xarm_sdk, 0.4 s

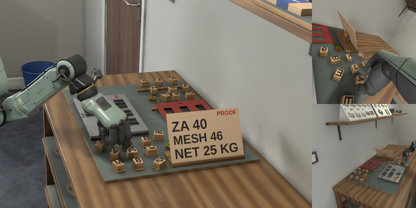R 391 -413 65, 12 2 -99, 41 -91 3, 30, tips 19 23 149, 20 90 150, 8 52 89, -13 48 79. Base. Camera -223 -1646 819, 47 78 -41, 87 -50 5
arm.set_servo_cartesian([390.7, -412.8, 65.4, 178.2, -6.8, 24.6])
arm.set_gripper_position(219)
arm.move_thumb(19.3, 22.5, 148.8)
arm.move_index(19.8, 90.1, 149.8)
arm.move_middle(8.2, 52.5, 89.3)
arm.move_ring(-13.4, 48.3, 79.5)
base.move(0.0, 0.0, 0.0)

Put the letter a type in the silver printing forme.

arm.set_servo_cartesian([391.3, -411.6, 65.0, 177.5, 3.8, 55.8])
arm.set_gripper_position(220)
arm.move_thumb(19.4, 21.9, 148.4)
arm.move_index(19.8, 90.0, 149.8)
arm.move_middle(8.2, 52.2, 88.9)
arm.move_ring(-13.4, 48.3, 79.6)
